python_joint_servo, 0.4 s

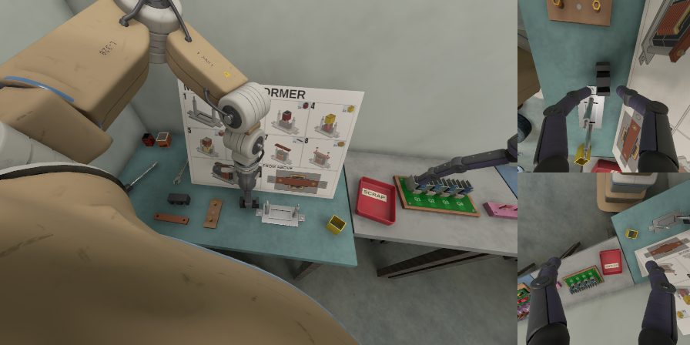R joints 136 15 -118 98 -70 42 81, 378 -165 1227, 0 0 -100, 0 100 0, 126, tips 0 -74 146, 0 74 147. L joints 101 28 -125 122 -59 -8 33, 299 224 974, 0 0 -100, 83 55 0, 38, tips 0 27 146, 0 -27 146. Torso joints 638. Base. Head 34 55. Camera 77 41 1497, 48 32 -82, 55 -83 0
right.servo_j([2.375, 0.255, -2.052, 1.719, -1.214, 0.725, 1.406])
right.gripper.move(0.126)
right.move_thumb(0.000, -0.074, 0.146)
right.move_index(0.000, 0.074, 0.147)
left.servo_j([1.755, 0.483, -2.182, 2.132, -1.032, -0.133, 0.576])
left.gripper.move(0.038)
left.move_thumb(0.000, 0.027, 0.146)
left.move_index(0.000, -0.027, 0.146)
torso.move(0.638)
base.move(0.000, 0.000, 0.000)
head.move(0.586, 0.954)

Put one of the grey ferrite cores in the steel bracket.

left.servo_j([1.646, 0.460, -2.214, 2.058, -0.990, -0.220, 0.517])
left.move_index(0.000, -0.027, 0.147)
